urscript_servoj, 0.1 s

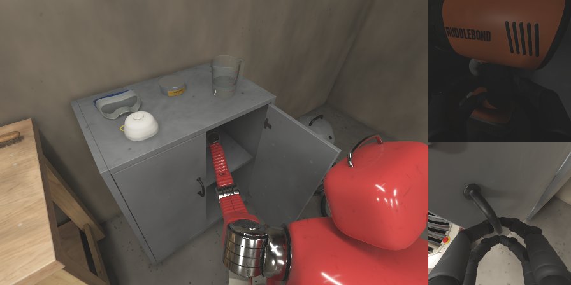R joints 85 46 -77 100 106 -58 37, 560 -74 65, -10 69 -72, 100 7 -7, 0, tips 19 -4 146, 18 5 145, -18 4 145, -18 -6 145. L joints 68 7 20 51 98 70 -8, 707 632 103, 4 97 -25, 100 -2 5, 56, tips 18 28 147, 18 -43 147, -18 -30 147, -18 28 147. Torso joints 112. Camera -76 299 915, 71 10 -70, 16 -99 2
servoj([1.4804, 0.8022, -1.3372, 1.7392, 1.8499, -1.0046, 0.6528]) # right
rq_move(255) # right
set_thumb([0.019, -0.004, 0.146]) # right
set_index([0.018, 0.005, 0.145]) # right
set_middle([-0.018, 0.004, 0.145]) # right
set_ring([-0.018, -0.006, 0.145]) # right
servoj([1.1887, 0.1232, 0.3458, 0.8866, 1.7120, 1.2258, -0.1412]) # left
rq_move(142) # left
set_thumb([0.018, 0.028, 0.147]) # left
set_index([0.018, -0.043, 0.147]) # left
set_middle([-0.018, -0.030, 0.147]) # left
set_ring([-0.018, 0.028, 0.147]) # left
set_torso([0.112])

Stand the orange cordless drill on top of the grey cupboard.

servoj([1.4799, 0.8014, -1.3371, 1.7382, 1.8503, -1.0036, 0.6520]) # right
set_thumb([0.019, 0.015, 0.134]) # right
set_index([0.018, -0.022, 0.128]) # right
set_middle([-0.018, -0.023, 0.128]) # right
set_ring([-0.018, 0.022, 0.127]) # right
servoj([1.1883, 0.1236, 0.3459, 0.8863, 1.7118, 1.2256, -0.1400]) # left
rq_move(255) # left
set_thumb([0.018, 0.000, 0.135]) # left
set_index([0.018, 0.000, 0.134]) # left
set_middle([-0.018, 0.013, 0.127]) # left
set_ring([-0.018, -0.013, 0.128]) # left
